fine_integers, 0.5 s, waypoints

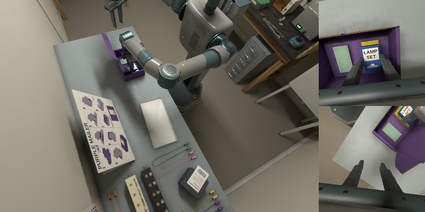R 514 -323 212, 0 0 -100, 92 40 0, 50. L 560 -79 48, 0 1 -100, 11 99 1, 50. Base. Camera 815 545 960, -28 -27 -92, -85 52 11
51392,-32321,21199,17269,26241,25,4990,55956,-7863,4763,-1714,-31329,-182,5010,0,0,0

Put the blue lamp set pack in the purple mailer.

51366,-32274,21233,17265,26237,20,4990,55846,-7811,3789,-1718,-31363,-113,4294,0,1,0
